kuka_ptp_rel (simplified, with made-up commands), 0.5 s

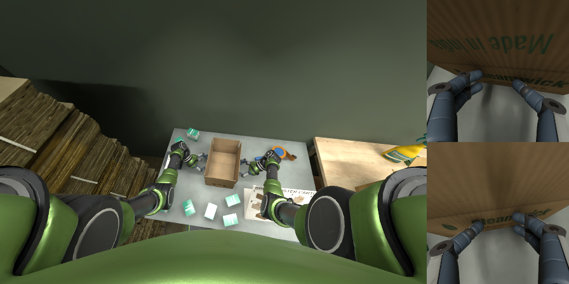R joints 20 6 62 -146 110 156, 438 -180 101, 29 67 -68, 95 -29 11, 47, tips 0 -32 145, 12 31 147, -12 33 146. L joints -1 12 56 -147 99 152, 476 53 100, 19 -71 -67, -95 4 -31, 48, tips 0 32 145, 12 -33 146, -12 -33 147. Torso joints 832. Base. Head 0 60. Camera 101 -1 1041, 50 0 -87, 0 -100 0

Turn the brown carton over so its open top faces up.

R: PTP_REL {A1 -0.01, A2 0.14, A3 -0.29, A4 -0.03, A5 -0.10, A6 -0.06}
R: GRIP(55.4)
R: SET_thumb({thumb_x 0.0, thumb_y -2.8, thumb_z -0.6})
R: SET_index({index_x 0.0, index_y 1.4, index_z -0.1})
L: PTP_REL {A1 -0.01, A2 0.19, A3 -0.37, A4 -0.11, A5 -0.10, A6 -0.07}
L: GRIP(54.4)
L: SET_thumb({thumb_x 0.0, thumb_y 2.8, thumb_z 0.6})
